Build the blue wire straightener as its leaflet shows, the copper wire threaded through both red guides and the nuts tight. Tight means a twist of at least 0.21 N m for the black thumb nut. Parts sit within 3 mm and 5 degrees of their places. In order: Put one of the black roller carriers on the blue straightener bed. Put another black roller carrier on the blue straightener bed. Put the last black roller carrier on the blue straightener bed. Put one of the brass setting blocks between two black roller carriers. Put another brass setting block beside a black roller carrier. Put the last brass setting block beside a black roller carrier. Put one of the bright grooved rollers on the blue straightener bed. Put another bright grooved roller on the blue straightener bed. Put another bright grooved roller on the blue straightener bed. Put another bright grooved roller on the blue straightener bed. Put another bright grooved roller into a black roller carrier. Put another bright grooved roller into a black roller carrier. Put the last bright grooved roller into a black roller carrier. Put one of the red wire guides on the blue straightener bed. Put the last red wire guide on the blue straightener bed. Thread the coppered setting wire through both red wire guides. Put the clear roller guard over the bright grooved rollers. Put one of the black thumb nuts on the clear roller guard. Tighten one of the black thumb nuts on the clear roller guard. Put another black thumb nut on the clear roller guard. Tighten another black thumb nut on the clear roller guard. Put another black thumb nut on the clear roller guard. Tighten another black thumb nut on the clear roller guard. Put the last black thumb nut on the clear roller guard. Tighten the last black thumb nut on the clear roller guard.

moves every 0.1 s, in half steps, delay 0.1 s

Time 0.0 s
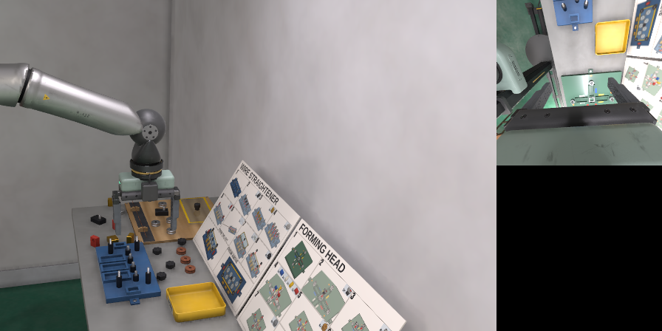C520 R454639519500600500594500534110e372557489

hold
B503500500
B512500500
B523500500
B535500500
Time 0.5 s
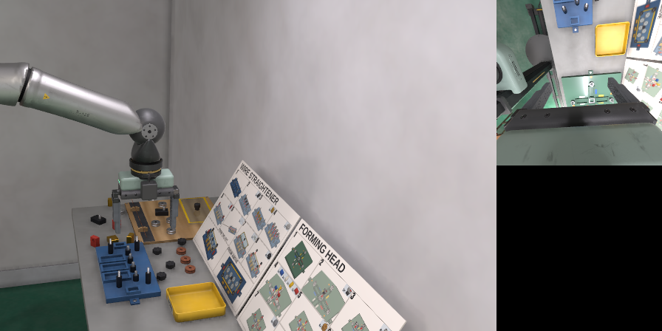C520 R453639522500600500594500534110e371557491

B545500500
B552500500
B558500499
B562500499
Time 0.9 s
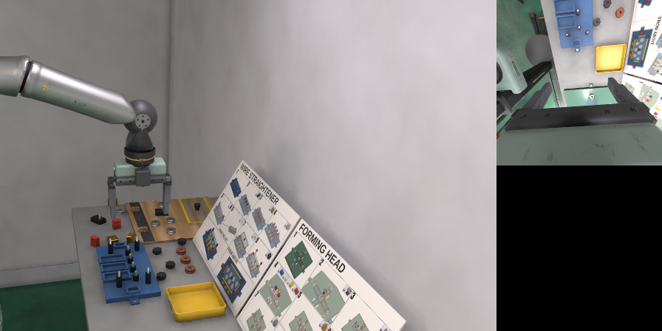C520 R446639541500600500594500534110e364557509

B564500500
B563500500
B560500500
B556500500
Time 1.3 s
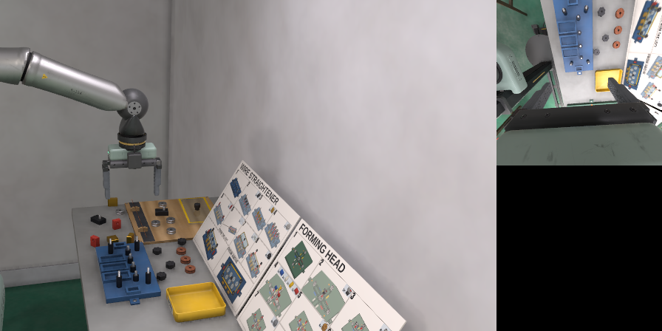C520 R436639568500600500594500534110e355557535

B549500500
B541500499
B531500499
B520500500
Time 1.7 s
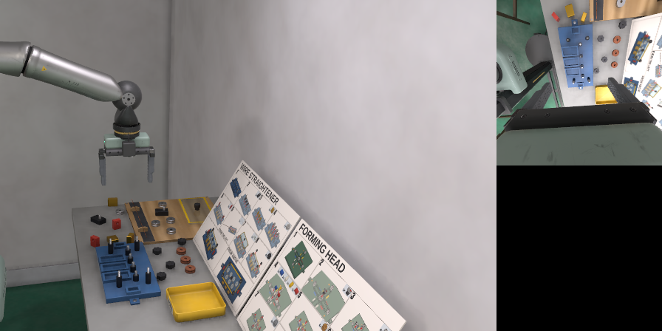C520 R429639588500600500594500534110e347557556

B509500501
hold
hold
hold
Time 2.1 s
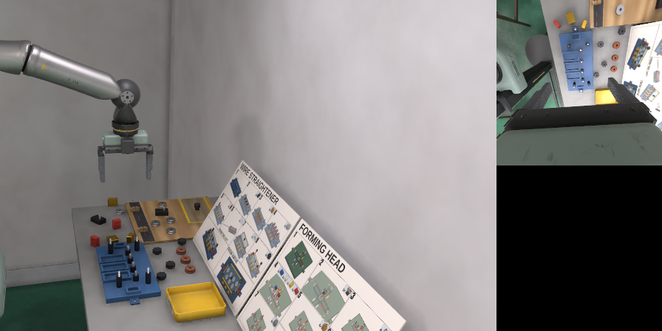C520 R427639591500600500594500534110e345557561

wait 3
R498500504 B500500498
R498500506500498500500 B500500497
R498500506 B500500495
R497500507500498500500 B500500494
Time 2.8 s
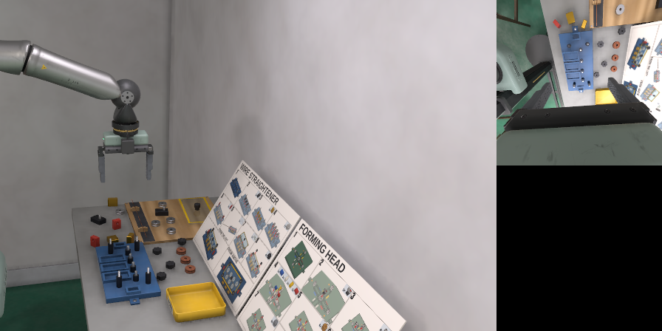C520 R427639591500600500594500534110e345557561

R495500511500496500500 B500500493
R495500513500496500500 B500500491
R493500512500496500500 B500500490
R492500514500496500500 B500500489
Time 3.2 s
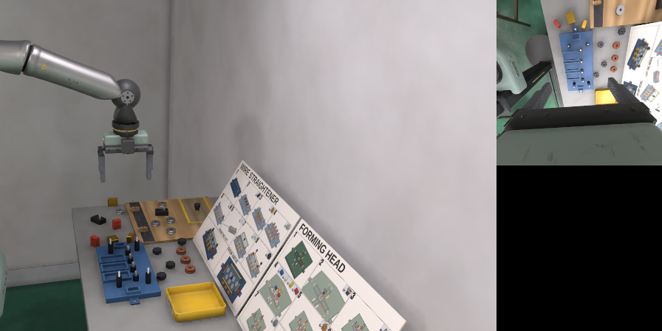C520 R427639591500600500594500534110e345557561

R493500517500496500500 B500500488
R492500518500494500500 B500500486
R490500520500494500500 B500500485
R489500521500494500500 B500500484
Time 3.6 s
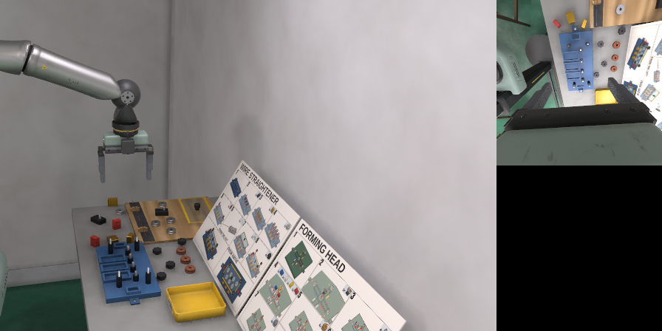C520 R428639591500600500594500534110e345557561

R490500524500494500500 B500500483
R490500524500492500500 B500500482
R487500525500492500500 B500500481
R487500525500492500500 B500500481
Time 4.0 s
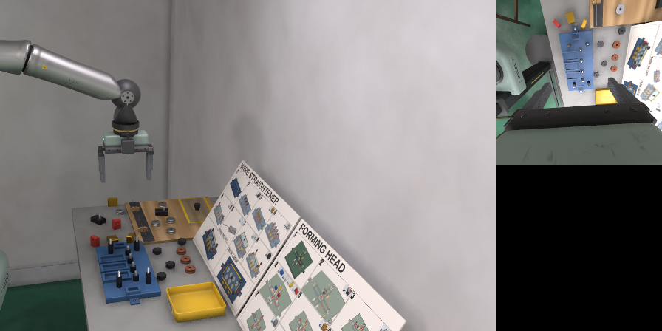C520 R428639591500600500594500534110e345557561

R487500527500492500500 B500500480
R486500529500492500500 B500500479
R486500529500492500500 B500500478
R486500529500492500500 B500500477
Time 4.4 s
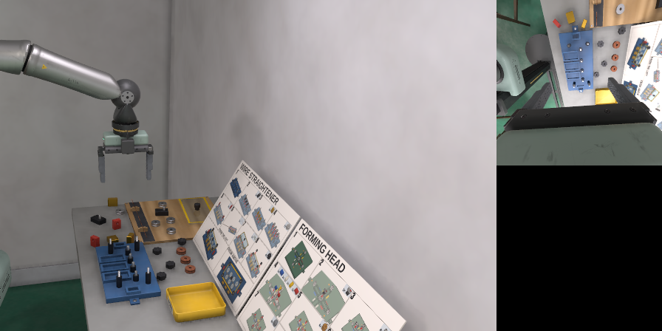C520 R427639591500600500594500534110e345557561

R486500529500490500500 B500500477
R485500531500490500500 B500500477
R484500532502492501500 B500500477
R484500532502492501500 B500500476
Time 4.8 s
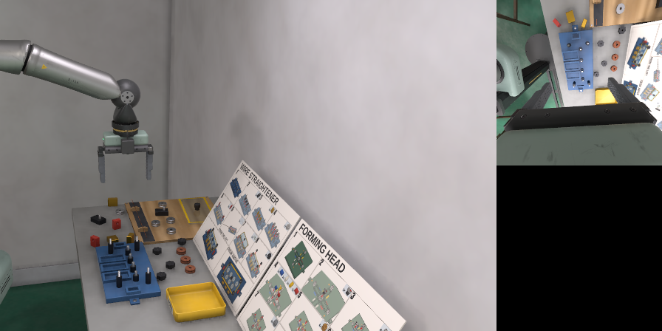C520 R428639591500600500594500534110e345557561

R485500531500490500500 B500500476
R487500531500490500500 B500500476
R486500533500490500500 B500500476
R484500532500490500500 B500500476
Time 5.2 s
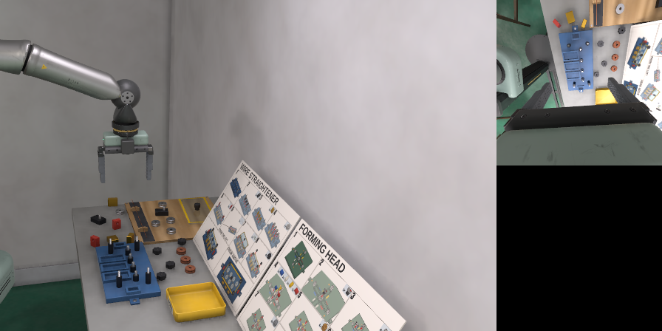C520 R428639591500600500594500534110e346556560

R485500531500490500500 B500500476
R485500531500492500500 B500500476
R485500531500492500500 B500500477
R485500531500490500500 B500500478
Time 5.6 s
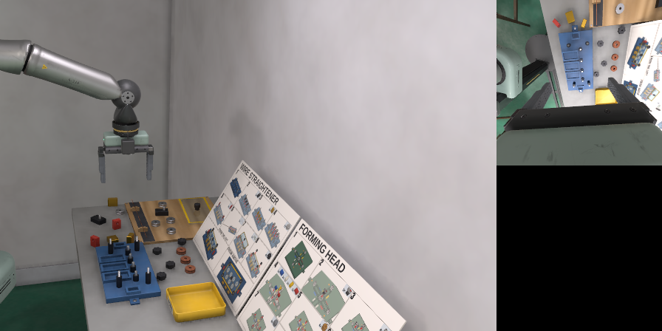C520 R428639591500600500594500533110e346556560

R486500529500490500500 B500500478
R487500527500492500500 B500500478
R487500527500492500500 B500500479
R487500527500492500500 B500500480
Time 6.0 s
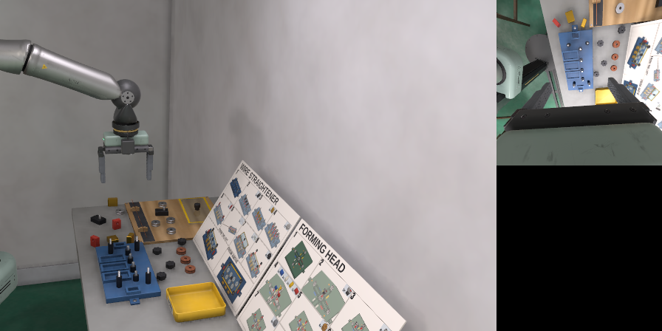C520 R428639590500600500594500534110e346556560

R487500527500492500500 B500500480
R490500524500494500500 B500500481
R490500524500494500500 B500500482
R491500522500494500500 B500500483
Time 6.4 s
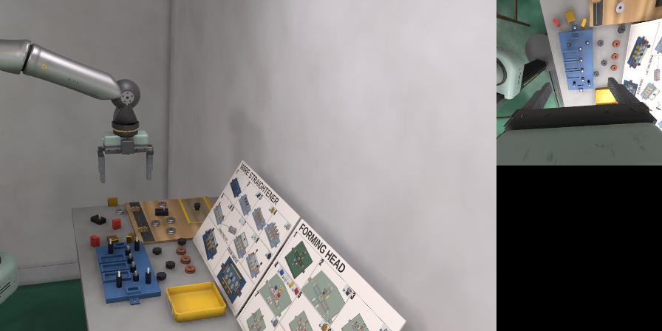C520 R428639590501600500594500533110e346556560

R489500521500494500500 B500500484
R490500520500494500500 B500500486
R492500518502494501500 B500500487
R494500515502494501500 B500500488
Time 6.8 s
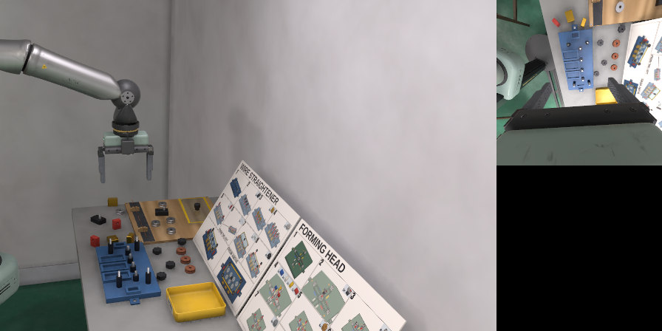C520 R428639590501600500594500533110e346556560

R495500513500496500500 B500500489
R495500513500496500500 B500500490
R495500511 B500500491
R496500509500498500500 B500500493
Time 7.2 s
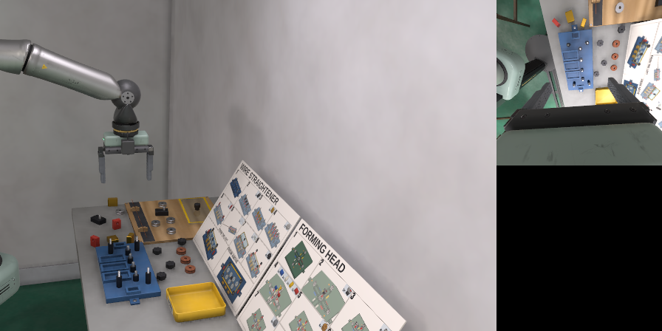C520 R428639590500600500594500533110e346556559

R494500508 B500500495
R497500507500498500500 B500500496
B500500497
hold
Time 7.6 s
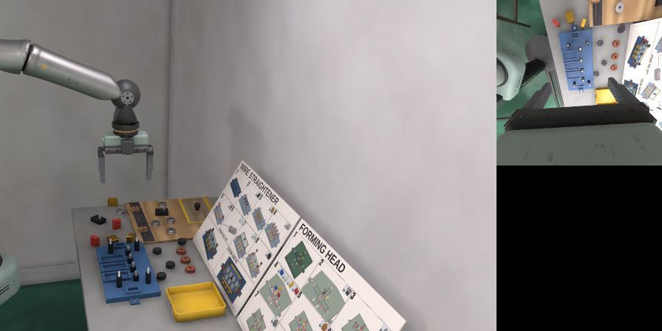C520 R428639590500600500594500533110e346556559

hold
hold
R503500519500508500500
R506498544500516500491
R511498578500526500500
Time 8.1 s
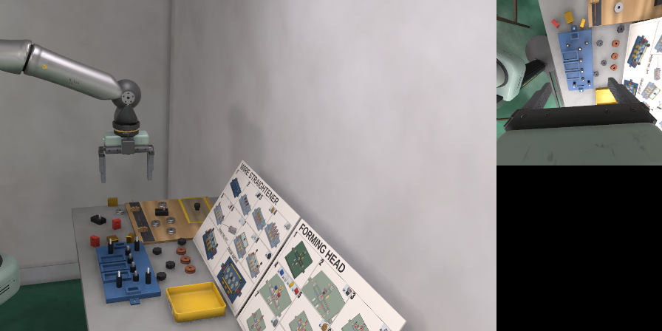C520 R428639592500600500595500531110e347556559

R514500606500536500493
R518502622500542500500
R519500627500544500493
R519500627500546500500
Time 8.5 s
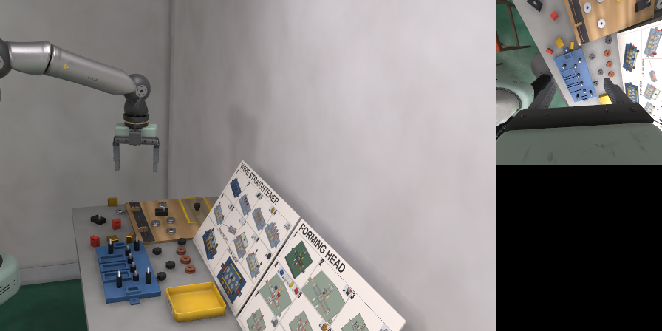C520 R431639613500600500600500505094e359559564

R519502627500546500492
R519510627502548501500
R517520624503550499491
R517536620501554498500
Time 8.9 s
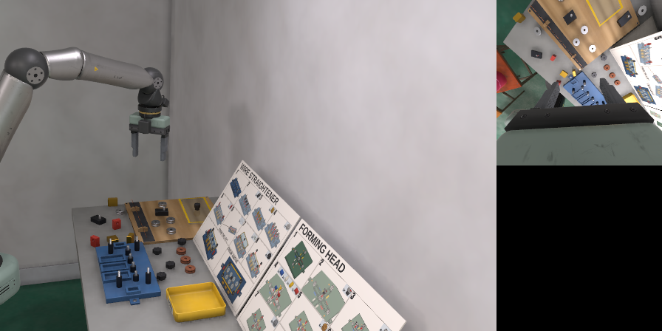C520 R435639638500600499597500475079e374567577

R518554614500558500490e550564584
R515578599500562500500e542566576
R513596579501562498492
R508610560503560499500
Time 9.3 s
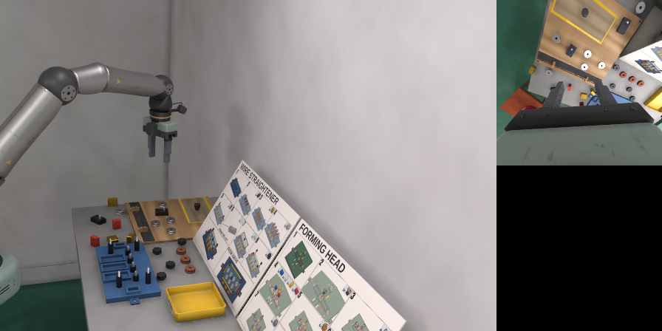C520 R439652667499600499573500432060e385581596

R507620540503556499493
R507622520501550498500
R503616508500544500497
R502590501502532501500
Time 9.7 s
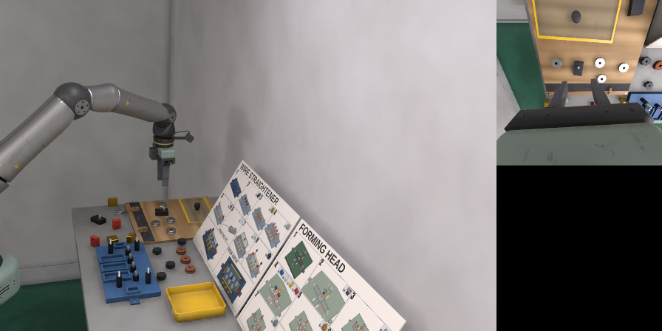C520 R440677677500600499538500408044e389592608

R503556497501520498500
R499526497501510498500
hold
hold
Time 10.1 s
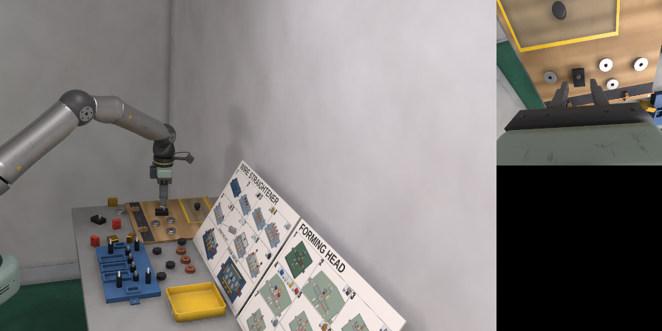C520 R440691677500600499522499402041e390597611

hold
R497512501
R496526500
R496536500
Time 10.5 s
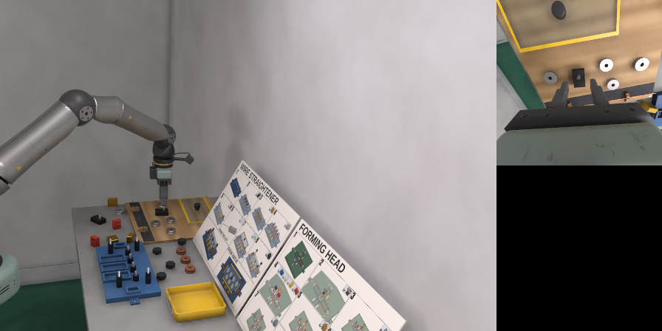C520 R440692677500600500521500402041e390597611

R498538499
R498530499
R500518500
hold
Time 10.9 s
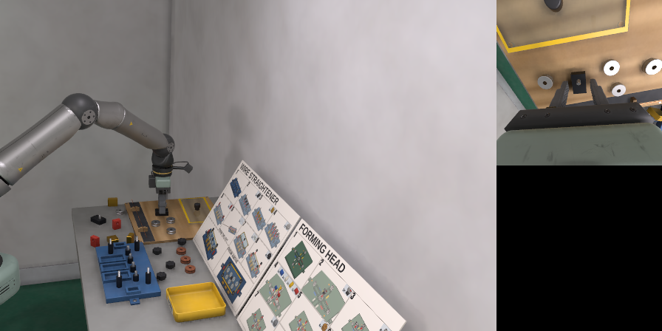C520 R440700677500600500521500402041e391600613

R500502500
R500500500500500500472
hold
hold
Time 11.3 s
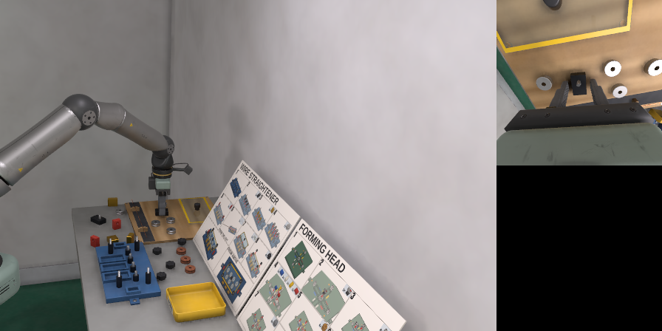C520 R440701677500600500521500402036e391600613

hold
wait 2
R500480500
R500458496
R496436483500498500500
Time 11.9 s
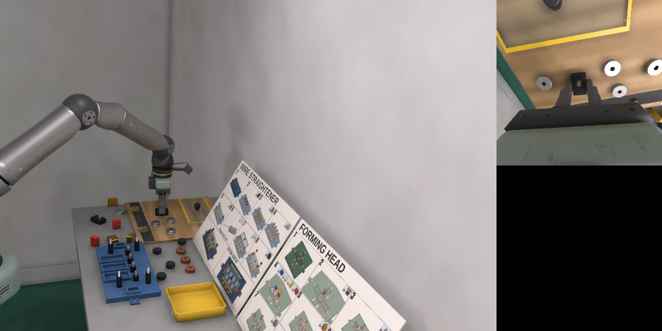C520 R440700677500600500521500402027e391600613

R492430468500496500500e488450460
R483442441500496500500
R479462415499496502500
R476482397499496502500
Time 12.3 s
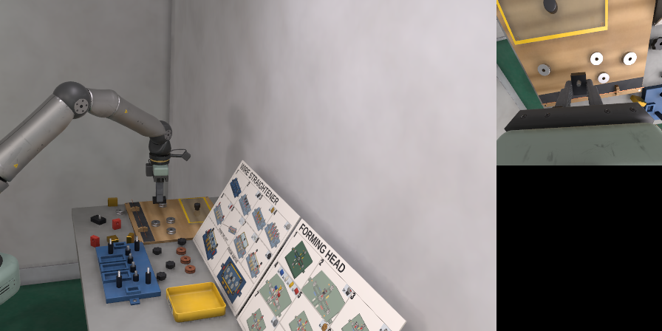C520 R438686669500600500523500403027e387589604

R473494387499496502500
R471498384500496500500
R471498384500496500500
R471500382497496501500
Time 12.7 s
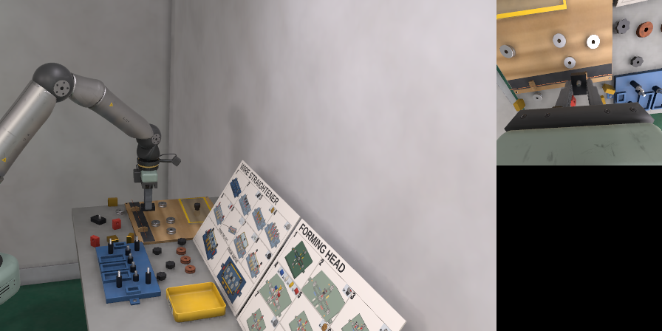C520 R432684645500600501527501404027e381575589

R471500382497496501500
R471498384500496500500
R471498384500496500500
R471502388499496502500
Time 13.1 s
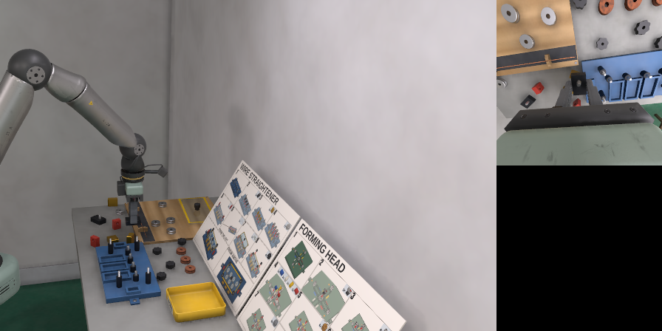C520 R425684619500600501530500405027e372565576

R473510398499496502500
R482528419
R488546445498496499500e520506484
R493548471e530512495
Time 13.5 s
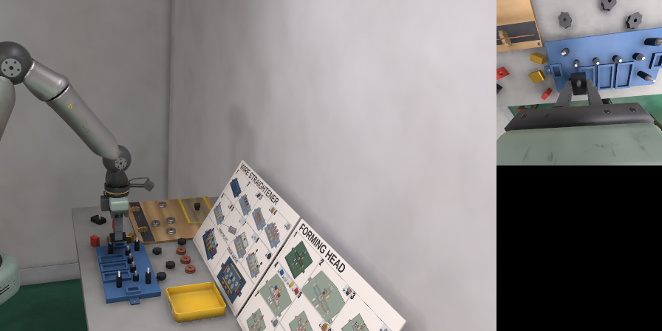C520 R420687596500600501532501405027e366562567

R496538488
R499522497
hold
hold
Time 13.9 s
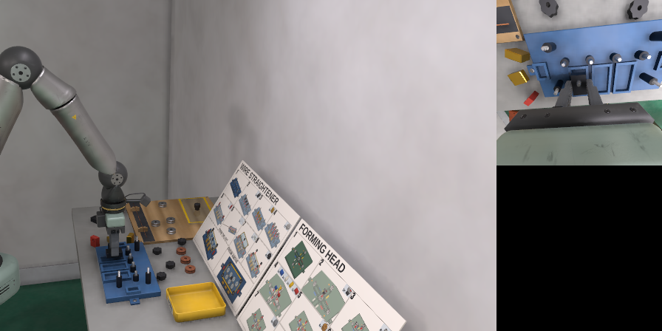C520 R419695592500600500534500406027e371564567

hold
hold
R500502500
R502506501
R502508501
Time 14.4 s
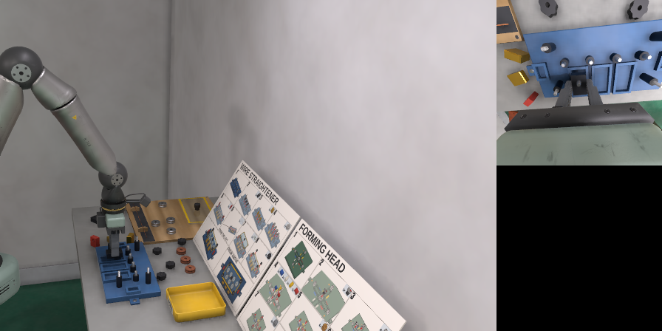C520 R419696592500600500534500406027e372564567

R500508500
R502508501
R504508502
R502508501
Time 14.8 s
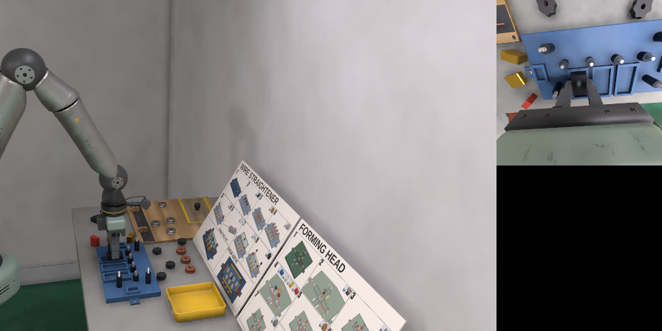C520 R419698592500600500534500406027e374565568

R500506500
R500504500
hold
hold
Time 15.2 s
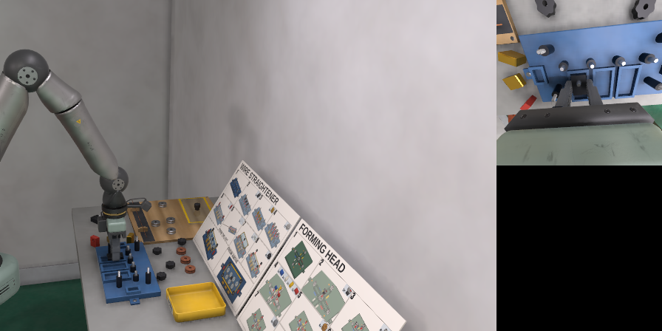C520 R419699593500600500534500406027e375565568

R500500500
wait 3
R500500500500500500514
R500500500500500500509
hold
hold
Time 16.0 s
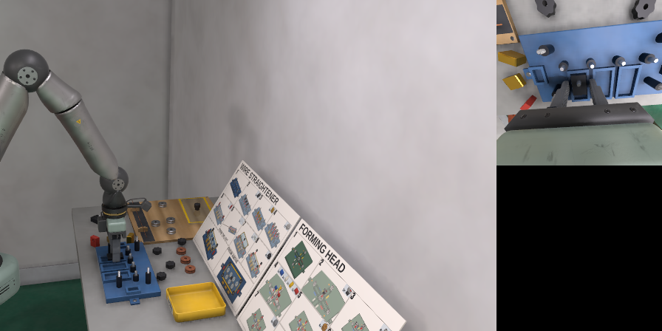C520 R419699593500600500534500406036e375565568

R500492500
R500474500
R499456502500502500500
R498446506500506500500
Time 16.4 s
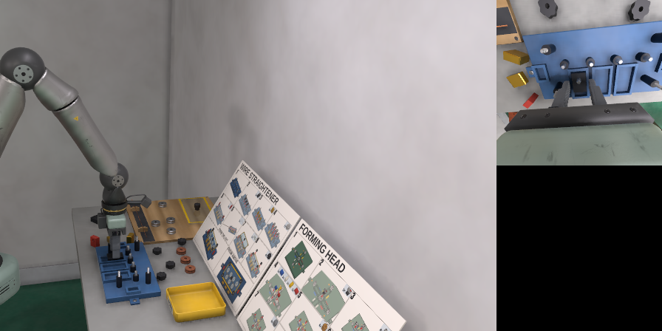C520 R419695593500600500534500406036e372564568

R492452520499512502500
R480474548499522502500
R468492576500530500503
R456498601500536500500
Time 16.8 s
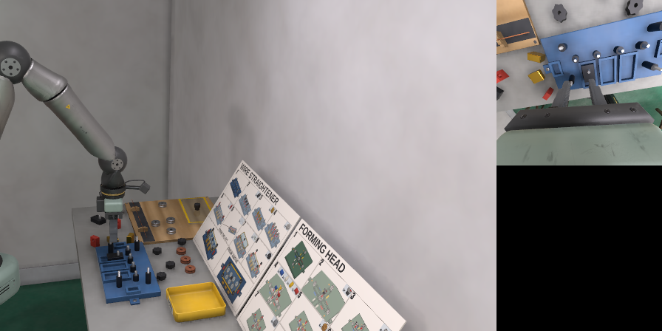C520 R416687600500600500521500402036e365561568

R450500615500542500500
R448502619500544500500
R447500617502542501500
R447500617502542501500
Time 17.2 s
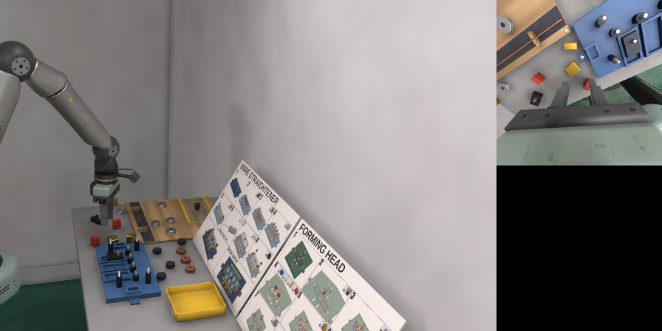C520 R405687626500600499489499401039e363563578

R449500617500544500503
R450502614500542500500
R457504599503536499500e497520553
R469510569503530499500e501518539
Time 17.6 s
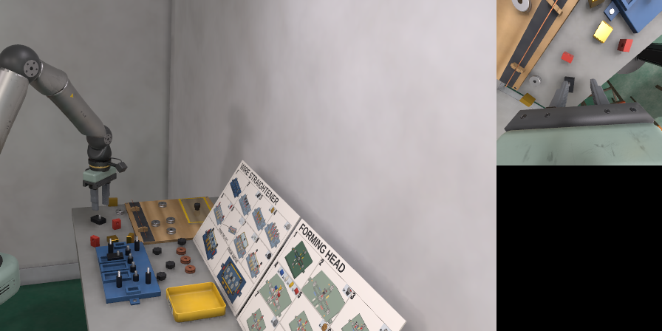C520 R393687651500600500459499409042e361567592

R482520542502522501500
R492532518500518500500
R498534504500514500500
R500520500
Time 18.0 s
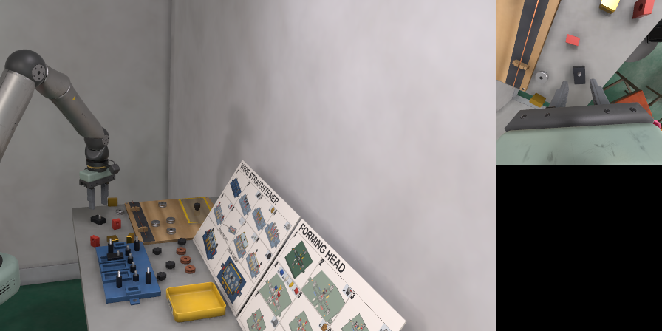C520 R390692659500600500444500417042e362571600

hold
R501498498
hold
R500504500
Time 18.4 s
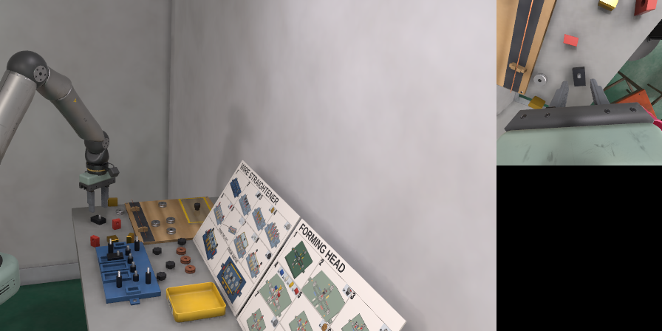C520 R390694659500600500443500418042e362571601

R500518500
R500528500
R500534500
R498534499
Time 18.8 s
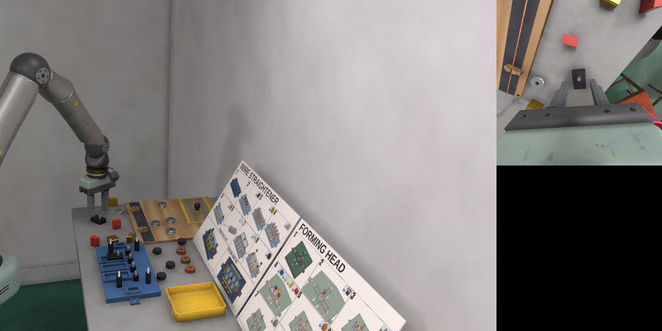C520 R390697659500600500443500418042e363573603

R500526500
R501514498
R500506500
hold
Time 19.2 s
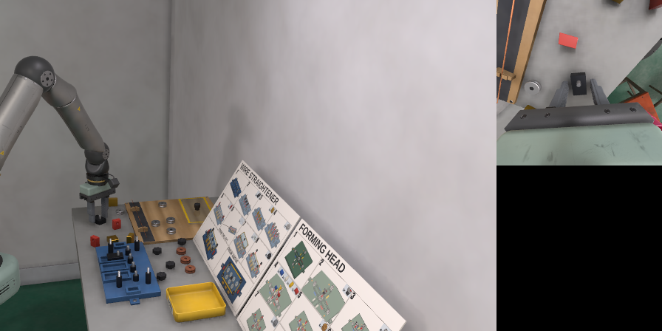C520 R390703659500600500443500418042e365575606

hold
R500498500500500500472
hold
R500500500
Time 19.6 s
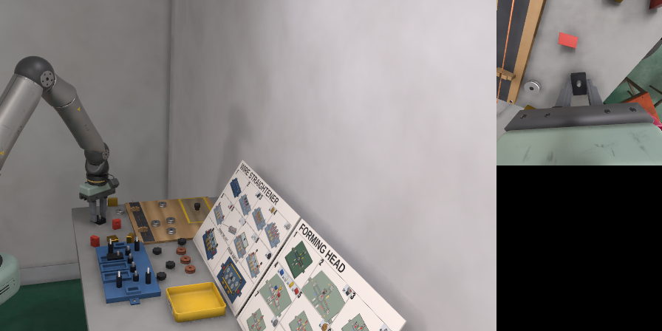C520 R390703659500600500443500418027e365575606

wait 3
R500480500500498500500
R502458496500494500500
R505436487501484498500
R512424472500476500500
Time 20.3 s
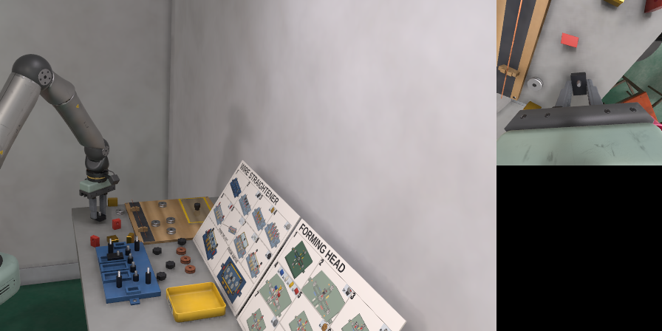C520 R390699659500600500445500417027e364573603

R522432448499470502500
R531452426500470500500
R539476408500470500500
R544492395500470500500
